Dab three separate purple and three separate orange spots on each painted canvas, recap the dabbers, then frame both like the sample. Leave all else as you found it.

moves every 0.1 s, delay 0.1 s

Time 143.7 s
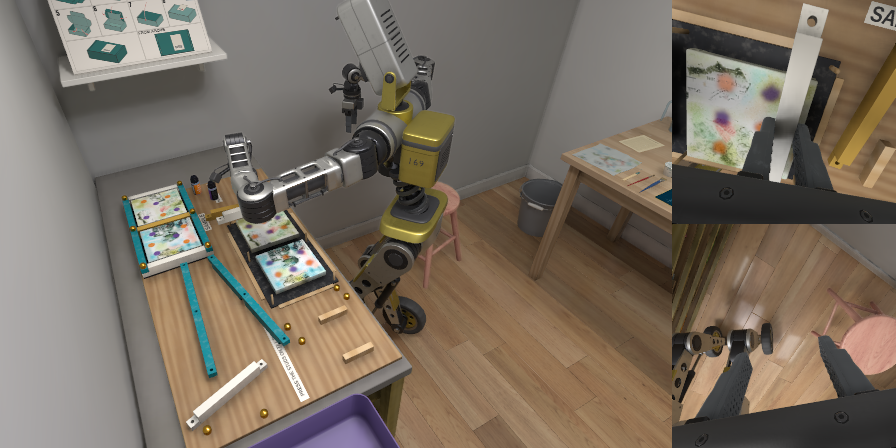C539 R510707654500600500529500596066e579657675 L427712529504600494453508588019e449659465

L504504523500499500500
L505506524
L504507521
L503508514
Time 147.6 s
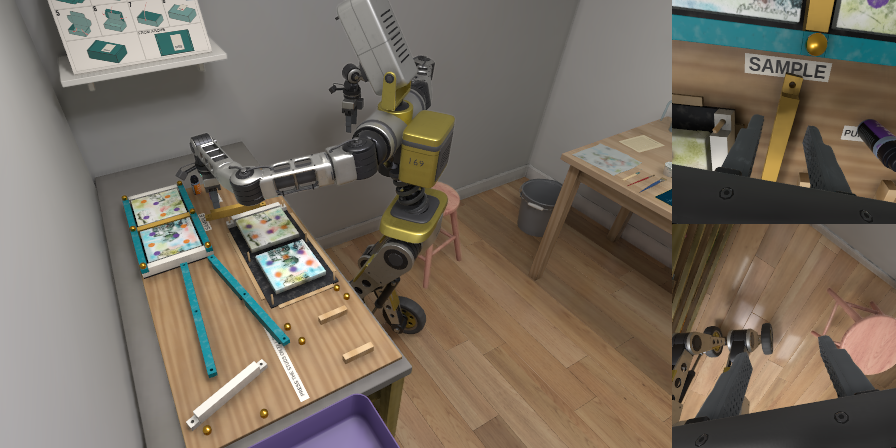C539 R510707654500600500529500596066e578657675 L395720544500600500463500593040e440663487

L509503504
L517505507
L524507509
L525509510501501500500
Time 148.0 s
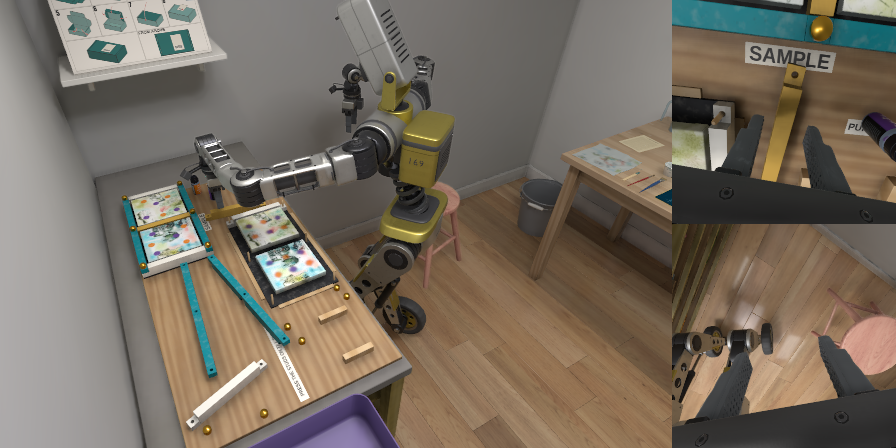C539 R510707654500600500529500596066e578657675 L401721546500600500463500593040e441664486

L522510509
L514512506
L507513503
L503510501
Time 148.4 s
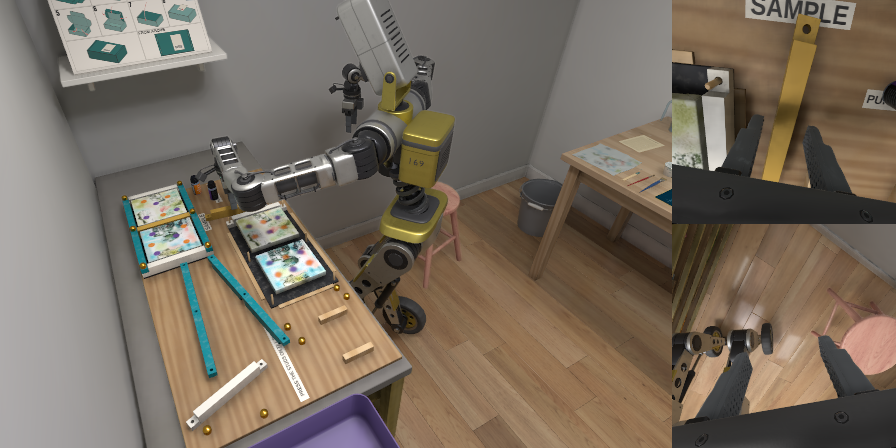C539 R510707654500600500529500596066e578657675 L409726549500600501463499593040e441667485

L501506500
L500503500
hold
hold
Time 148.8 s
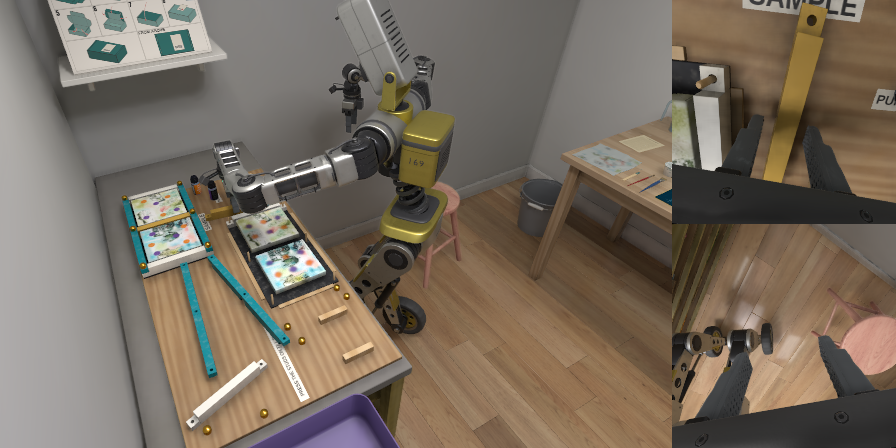C539 R510707654500600500529500596066e578657675 L409728549500600501463499593040e441668485

L500500500500500500460
hold
hold
hold
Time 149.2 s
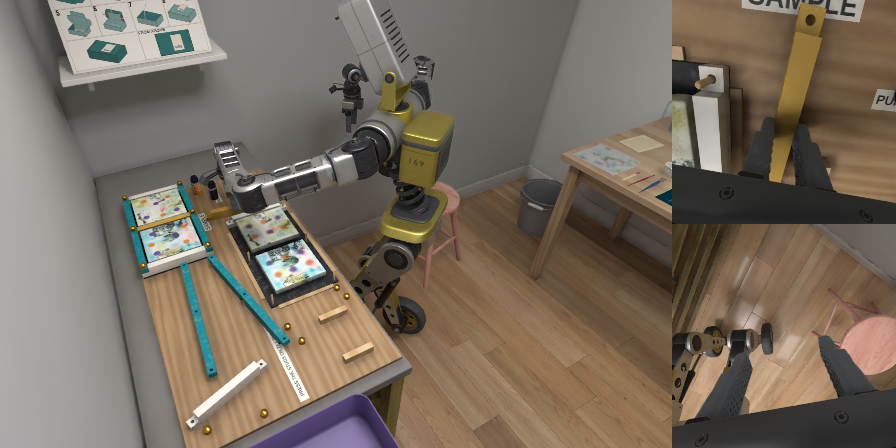C539 R510707654500600500529500596066e578657675 L409728549500600501463499593019e441668485

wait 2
L500494500
L500485500
L500472500
L500463499
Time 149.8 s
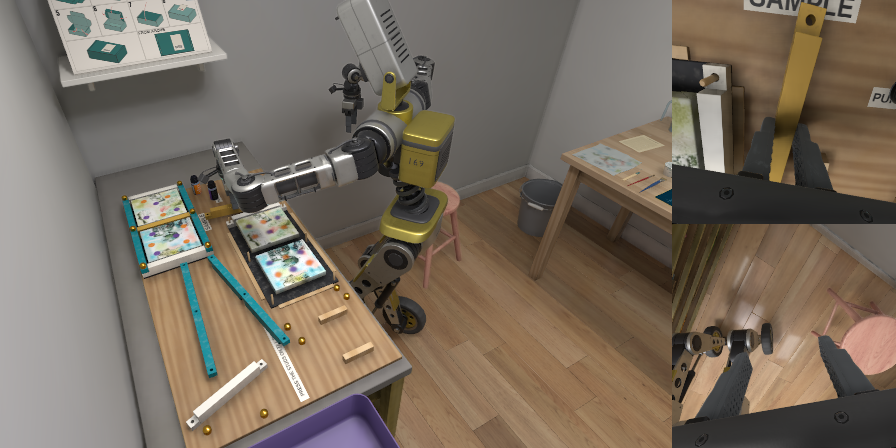C539 R510707654500600500529500596066e578657675 L409724549500600501463499593019e441665484

L503461494
L507465488500499500500
L513477475500498500500e507486474
L520489462500497500500e514490461
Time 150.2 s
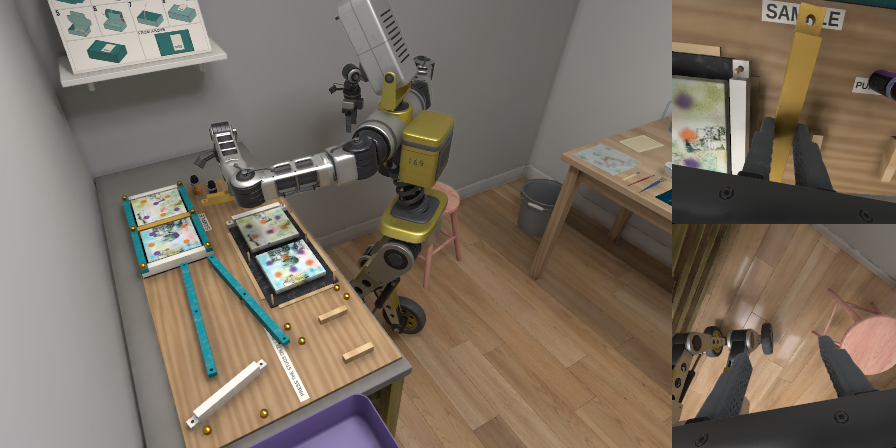C539 R510707654500600500529500596066e578657675 L411710547499600501463499593019e441660481

L524497454500497499500
L526500452500497499500
L527500451500497499500
L527500450500497500500
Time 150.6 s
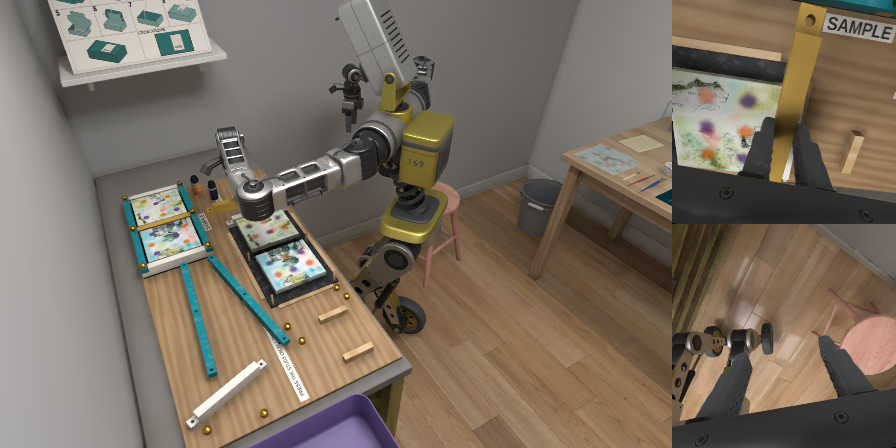C539 R510707654500600500529500596066e578657675 L422707526499600501458499591019e454657457

L527501450500497500500
L526501452500497499500
L522505458500497499500
L518510467499497500500
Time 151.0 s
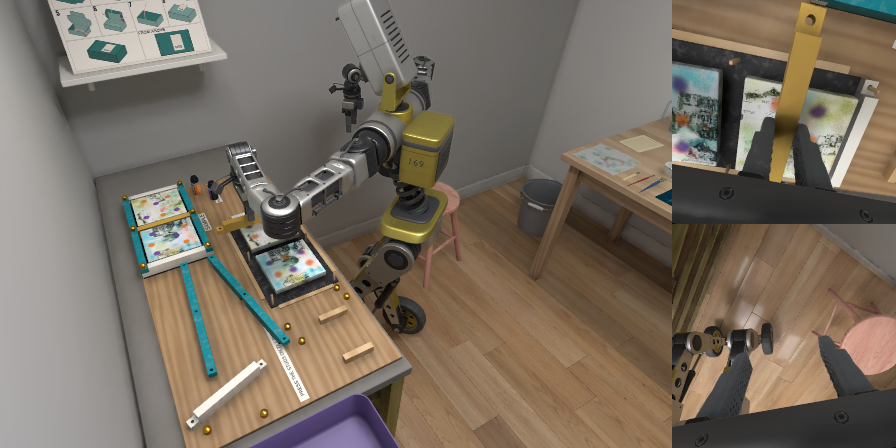C539 R510707654500600500529500596066e578657675 L434707504499600501454498589019e473653440

L511513480
L504512491
L501507497
hold
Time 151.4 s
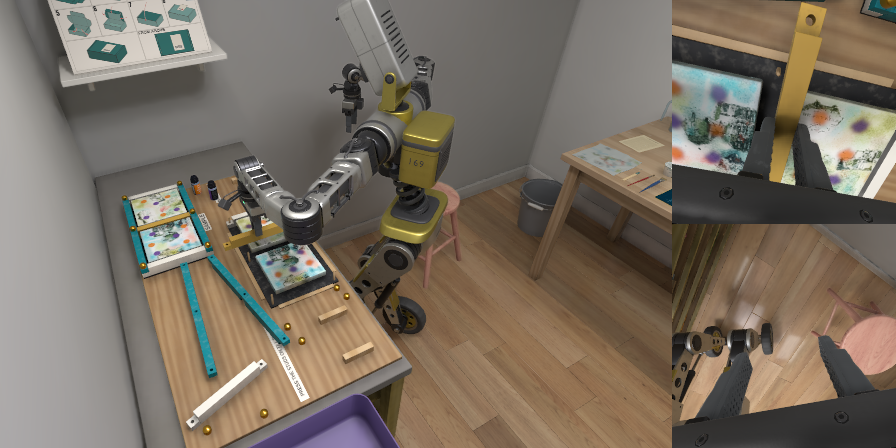C539 R510707654500600500529500596066e578657676 L438712497499600500452499588019e479652437

hold
hold
L503500501
L509502503
L517503504
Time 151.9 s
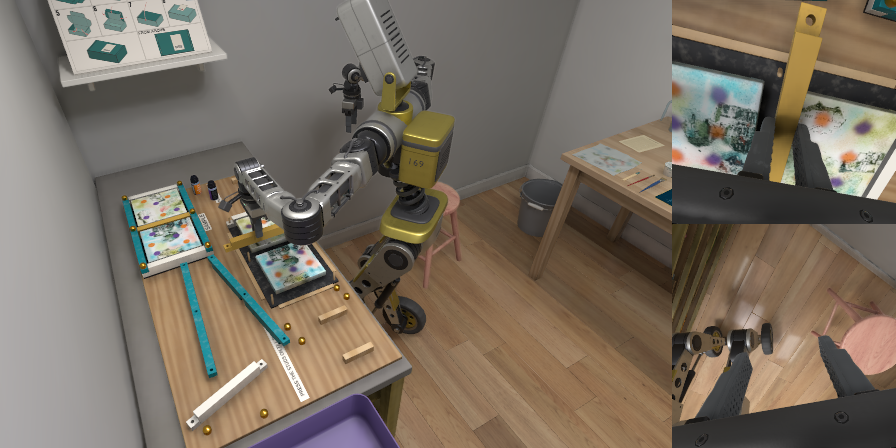C539 R510707654500600500529500596066e578657675 L439712497499600500452499588019e479652437

L523504505
L524506506500500499500
L521507505
L513508504
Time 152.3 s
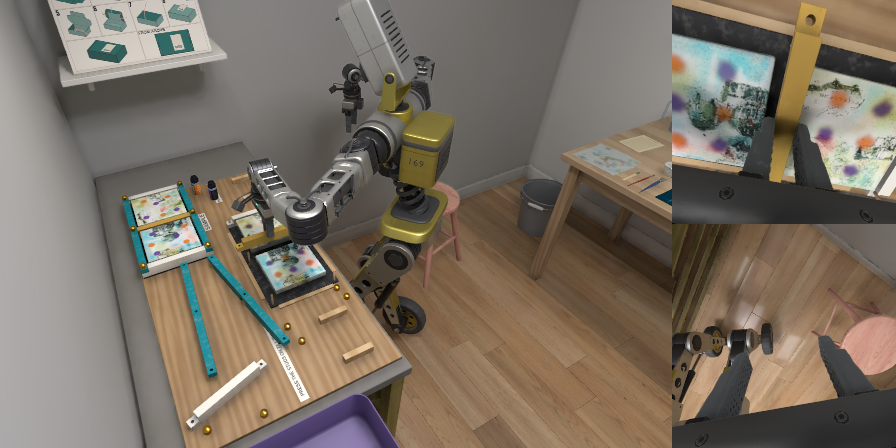C539 R510707654500600500529500596066e578657675 L449715499500600500452500588019e482651435

L506508502
L503509501
L501509500
L499506500
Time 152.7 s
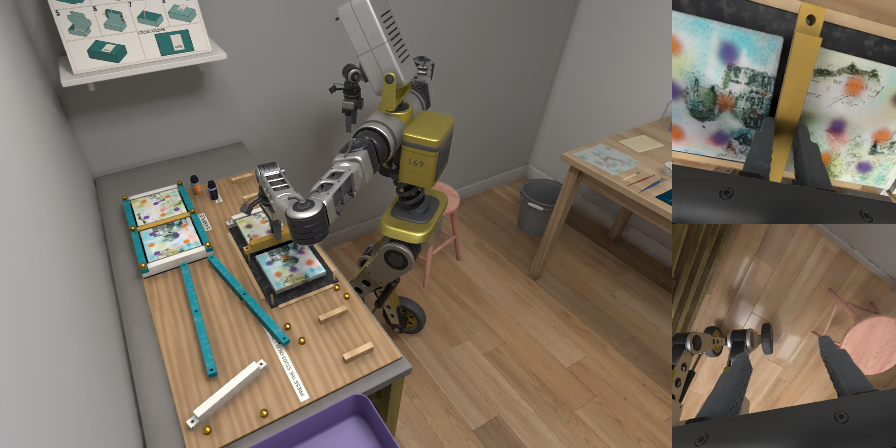C539 R510707654500600500529500596066e578657675 L452719500500600500452500588019e482651436

L499504500
hold
L500500500
hold
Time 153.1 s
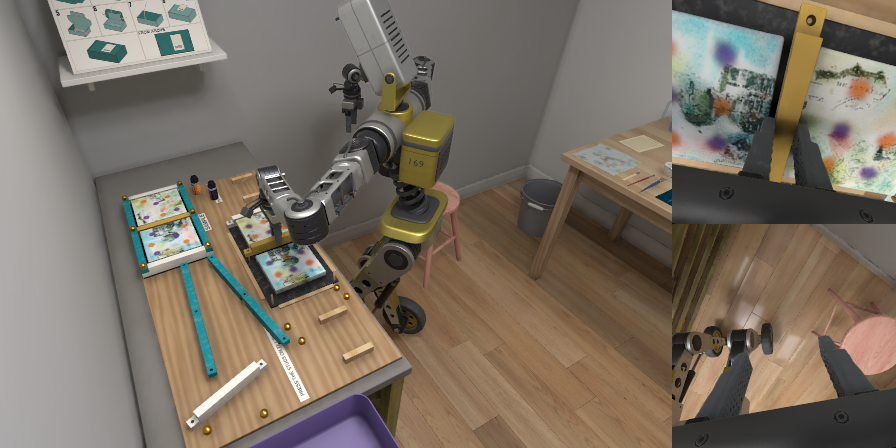C539 R510707654500600500529500596066e578657675 L451720500500600500452500588019e481651436

hold
L500502500
L500505500
L500509500
L501511499
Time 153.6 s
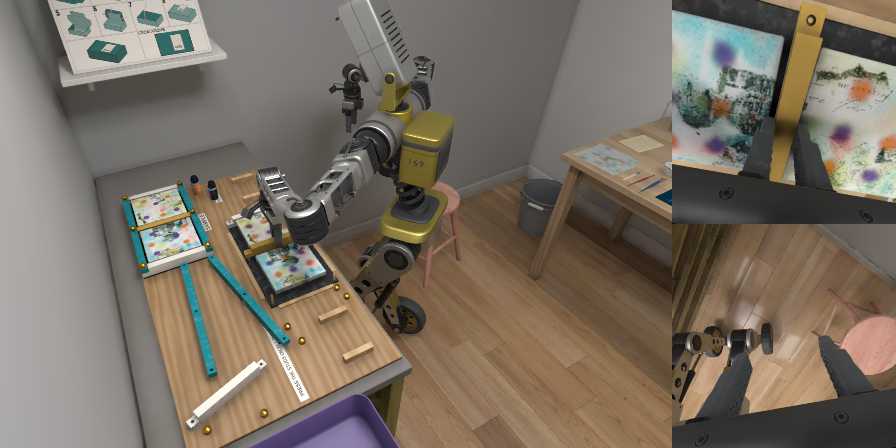C539 R510707654500600500529500596066e578657675 L451722500500600500452500588019e481651436

L501510499
L500507500
hold
hold
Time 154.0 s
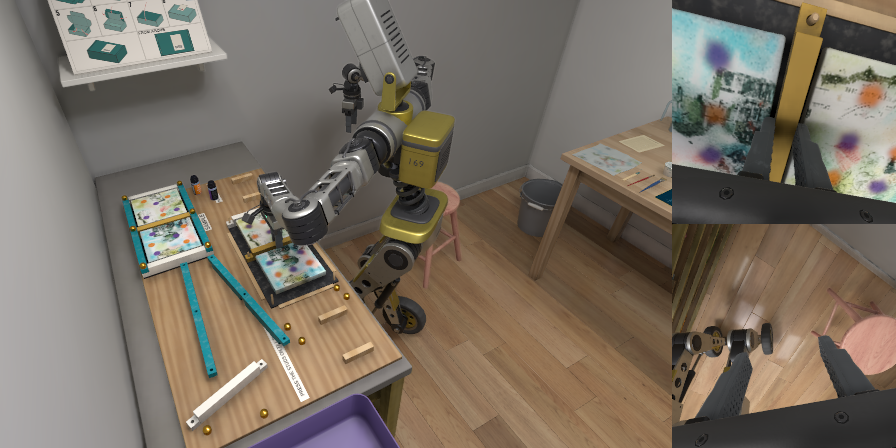C539 R510707654500600500529500596066e578657676 L451725500500600500452500588019e480652436

hold
L500500500500500500510
L500500500500500500508
hold
hold
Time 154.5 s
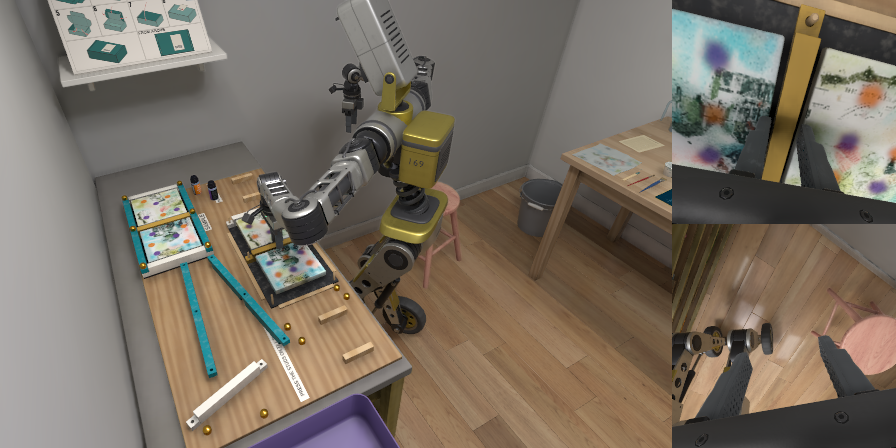C539 R510707654500600500529500596066e578657675 L451725500500600500452500588027e480652436

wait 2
L500494500
L500487500
L500478500
L500472500
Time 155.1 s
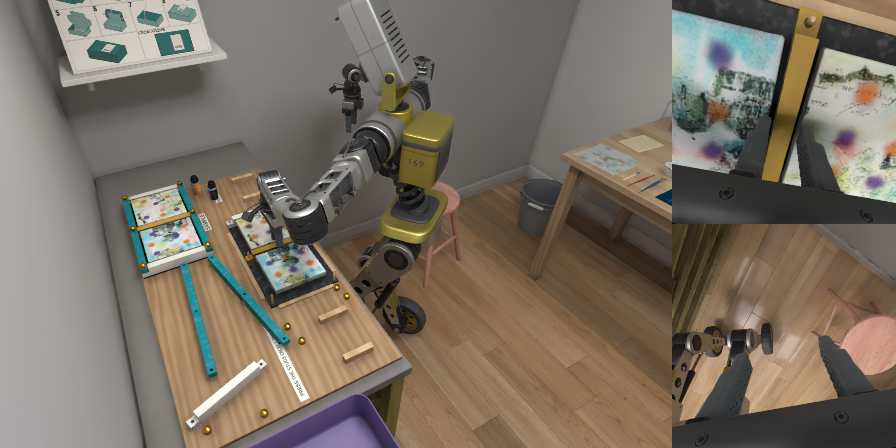C539 R510707654500600500529500596066e578657675 L452721500500600500452500588027e482651436

L501475500
L500483500
L500492499
hold
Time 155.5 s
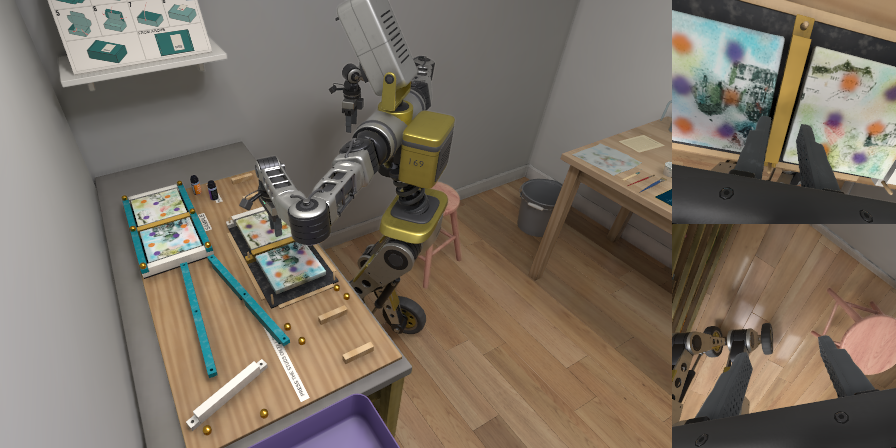C539 R510707654500600500529500596066e578657675 L451712500500600501452499588027e483650435

hold
hold
B497500499
B487500498
B474500495
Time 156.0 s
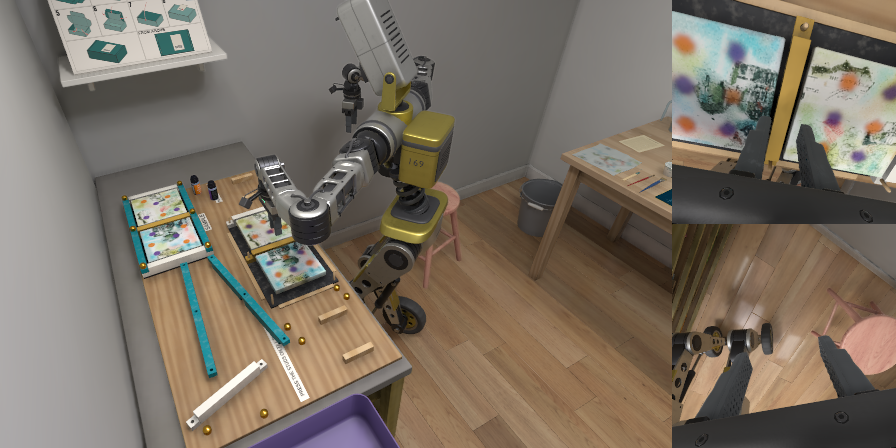C539 R511707654500600500529500596066e581657674 L452712500500600500452500588027e485650434

B461500492
B451500490
B443501489
B440501489
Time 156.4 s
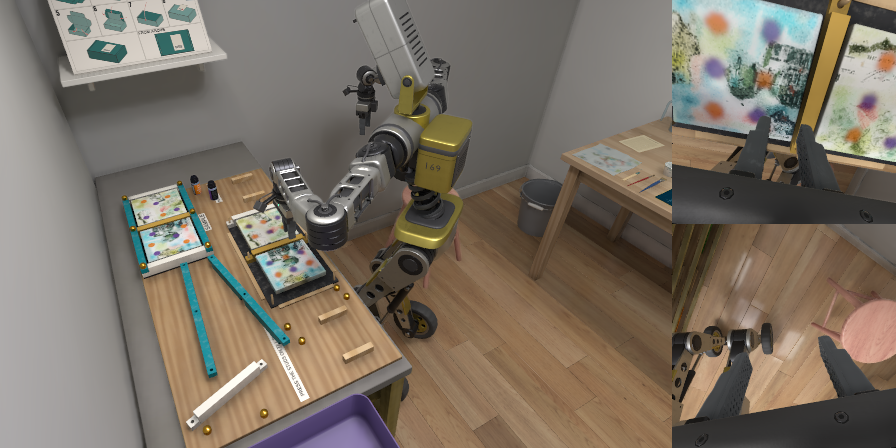C539 R530707646500600500532500595066e602657664 L467712494500600500454500589027e500650427

B440501489
B443500489
B449500489
B458501491
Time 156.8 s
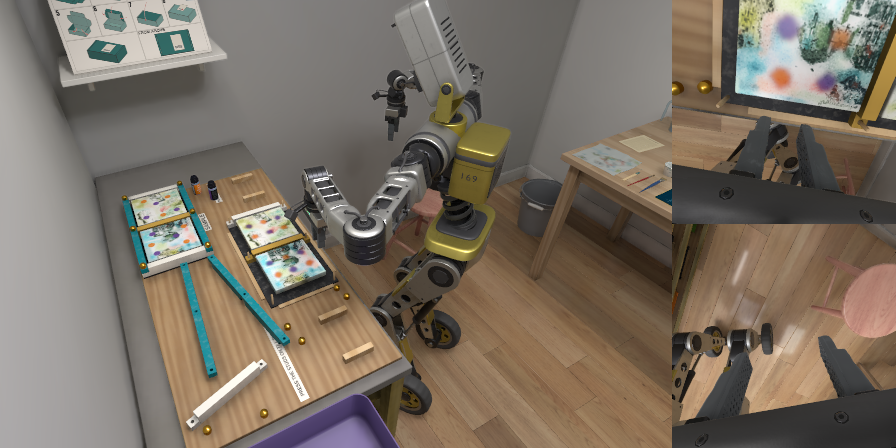C539 R556707634500600500535500594066e629657650 L489712484500600501458500591027e518650417

B469501494
B482500497
B496500501
B510500512
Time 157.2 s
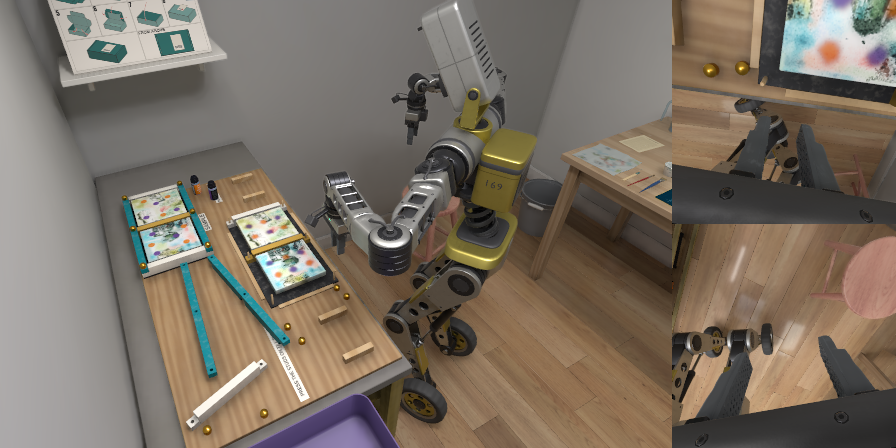C539 R569706628500600500536500593066e638657645 L499712479500600501459499591027e525650412

B521500527
B531501543
R498500500 B539502555
B545503563
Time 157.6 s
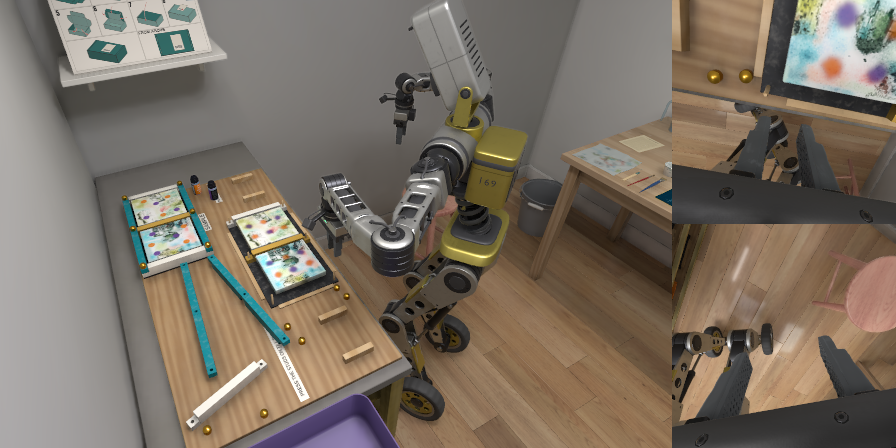C539 R549707630500600500527500596066e611657655 L494712475500600500450499587027e527650410

L500501499 B549503568
B550503569
B547503566
L500500500 B541503558
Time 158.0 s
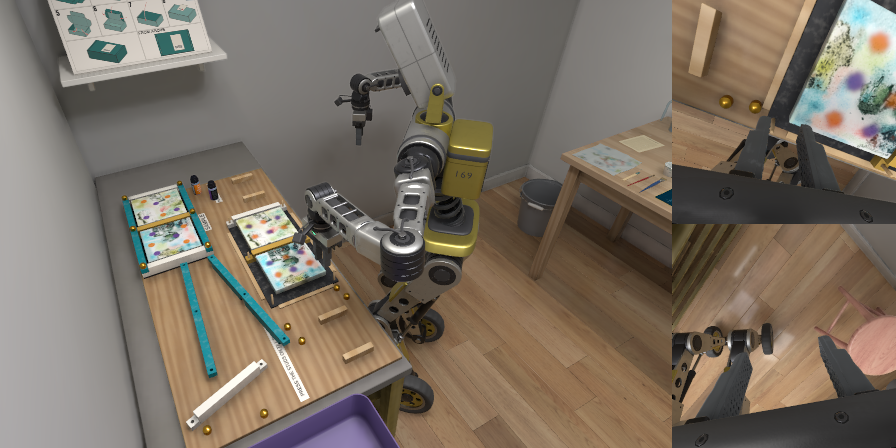C539 R507707627500600500507500600066e563657664 L486712464500600500433500575027e532650407

B534502548
B525501535
L500499501 B514500520
R502500501
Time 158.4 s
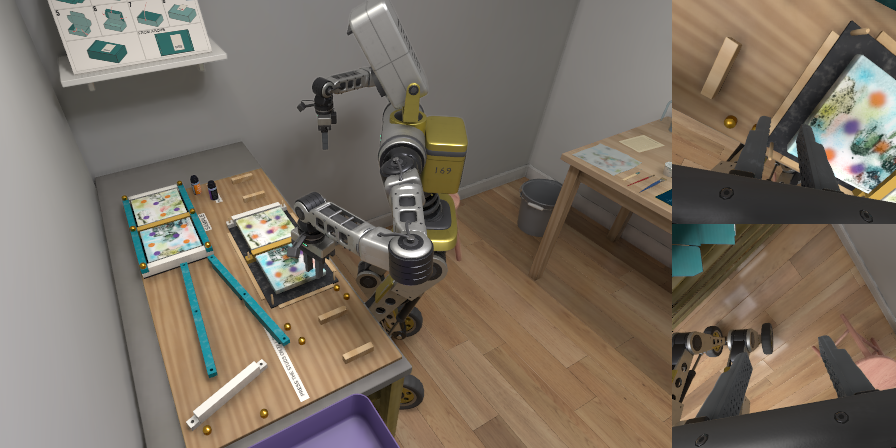C539 R481707620500600500493500600066e537657665 L482712455500600501424500565027e535650406

hold
L500500500
hold
hold
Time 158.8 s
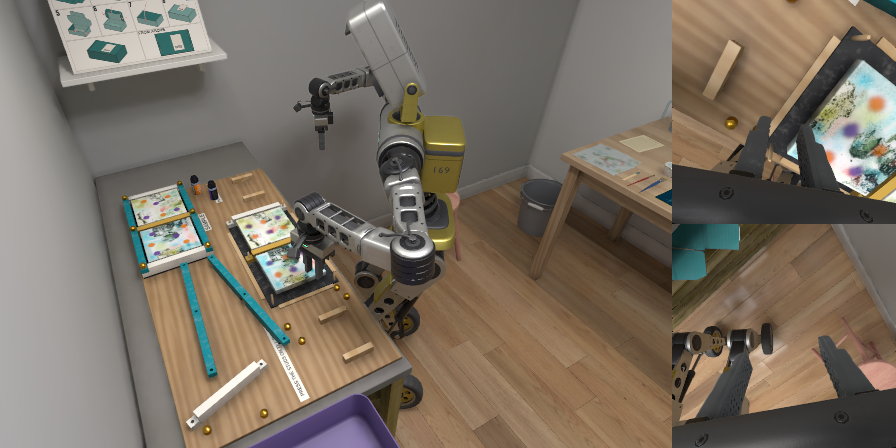C539 R481707620500600500493500600066e538657665 L482712455500600500424500565027e534650406

hold
L496500494500500500513
L491501486499500501500
L484503475498500502500
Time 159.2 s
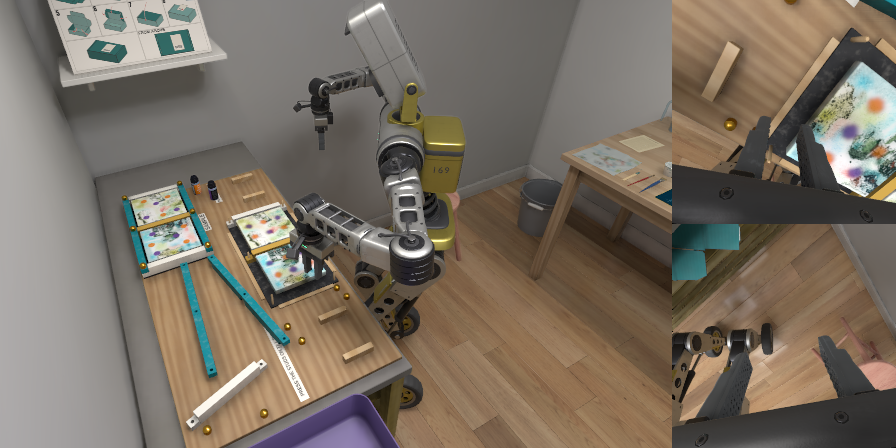C539 R481707620500600500493500600066e537657665 L480712453500600500424500565039e535650406

L477503466497500502500
L473504459497501502500
L471504457497501503500
L471504456497500503500
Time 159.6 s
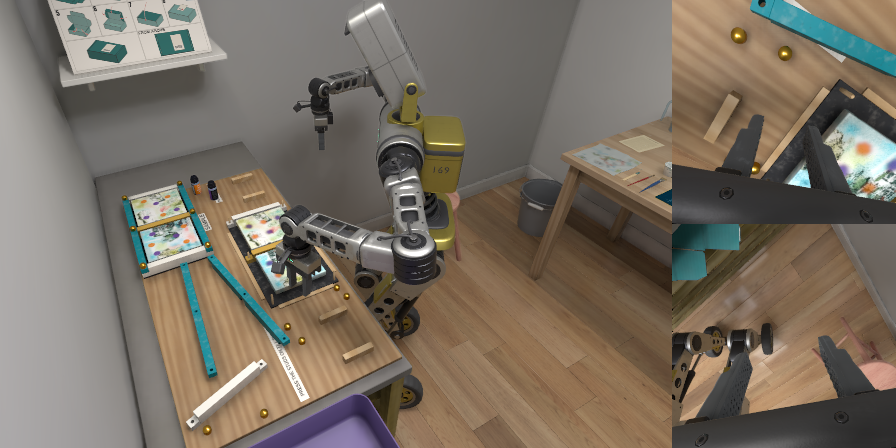C539 R481707620500600500493500600066e537657665 L470714438497600496424500565040e535650406

L471504456497500503500
L471504456497501503500
L471504456496501504500
L471504456496500504500
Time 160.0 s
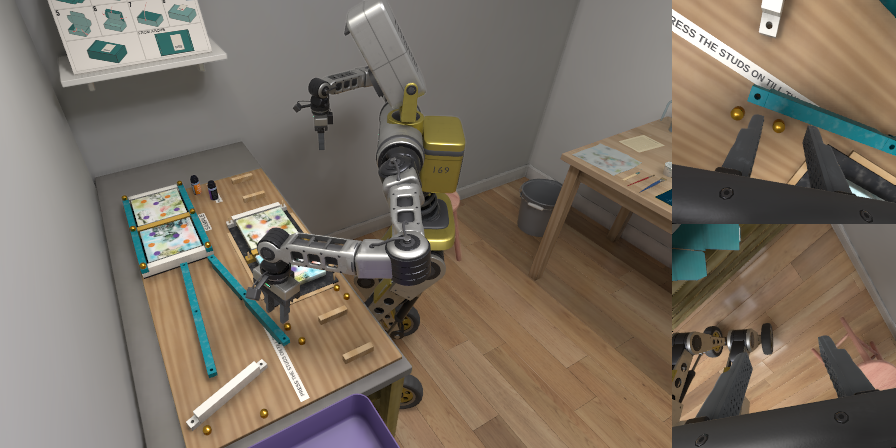C539 R481707620500600500493500600066e537657665 L458716418493599492425500566040e531651406

L471503456496500503500
L471503456497500503500
L471504457497500503500
L471504457496500503500
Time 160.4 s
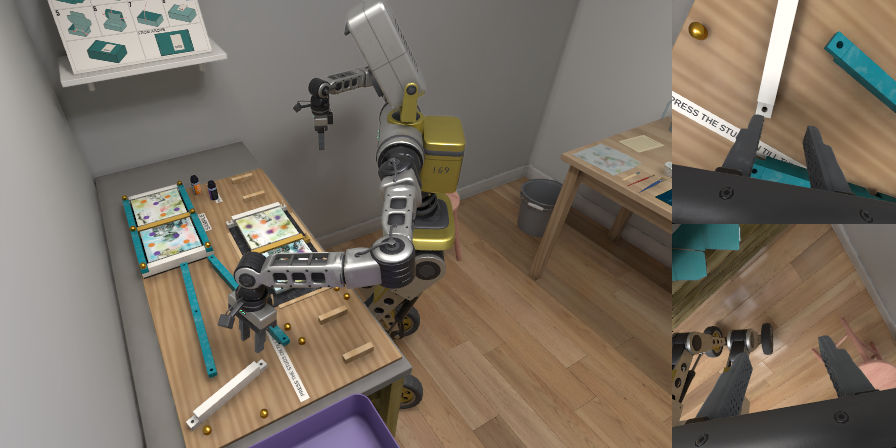C539 R481707620500600500493500600066e537657665 L445717398488599488425499566040e522655407

L470504457496501503500
L471503458497501503500
L474503462497500503500e468507513
L481502472497500503500e475504511
